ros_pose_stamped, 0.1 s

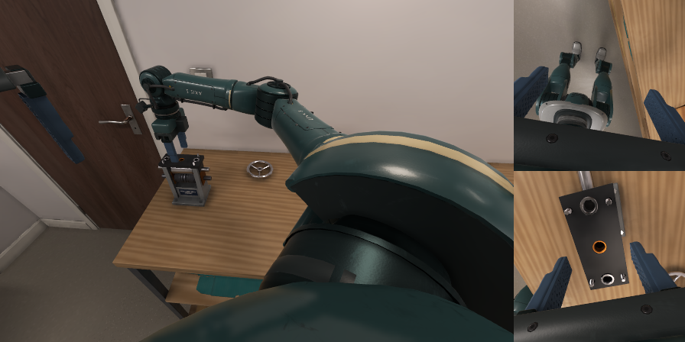R 573 -336 211, 0 1 -100, 52 -86 -1, 68. L 351 -32 445, 0 0 -100, 0 -100 0, 110. Base. Head -54 41. Camera 78 -68 572, 44 -61 -66, -81 -58 0
right_pose: {position: {x: 0.5733, y: -0.3359, z: 0.2110}, orientation: {x: -0.963, y: -0.269, z: -0.001, w: 0.004}}
right_gripper: {position: 0.0679}
left_pose: {position: {x: 0.3509, y: -0.0319, z: 0.4446}, orientation: {x: 1.000, y: 0.000, z: 0.000, w: 0.000}}
left_gripper: {position: 0.1100}
base: {forward: 0.0000, left: 0.0000, turn_left: 0.000}
head: {pan: -0.947, tilt: 0.722}

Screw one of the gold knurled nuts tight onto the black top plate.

right_pose: {position: {x: 0.5736, y: -0.3362, z: 0.2132}, orientation: {x: -0.963, y: -0.269, z: -0.001, w: 0.004}}
left_pose: {position: {x: 0.3509, y: -0.0319, z: 0.4444}, orientation: {x: 1.000, y: 0.000, z: 0.000, w: 0.000}}
base: {forward: -0.0002, left: -0.0001, turn_left: 0.000}
